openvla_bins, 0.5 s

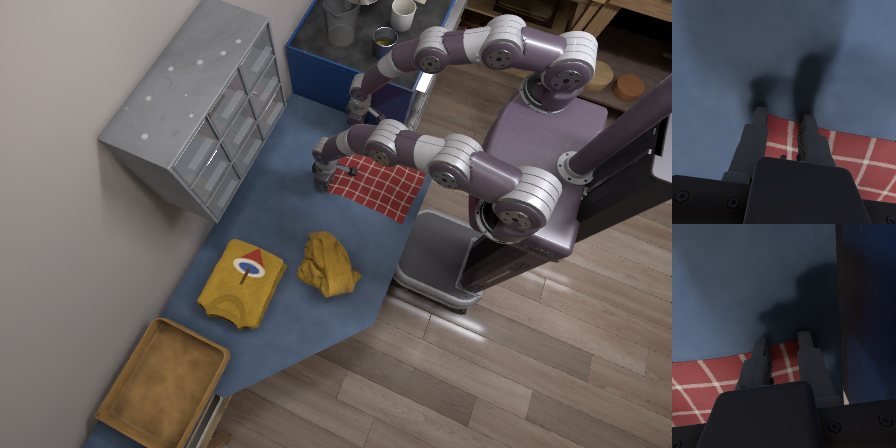R 79 -355 1376, 0 33 95, 42 -86 30, 27. L -31 -140 1302, 0 33 94, 41 -86 30, 30. Base. Camera 1957, 0 -33 -94

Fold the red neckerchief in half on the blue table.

126 132 126 128 127 128 19 129 124 128 128 128 128 19 128 128 128
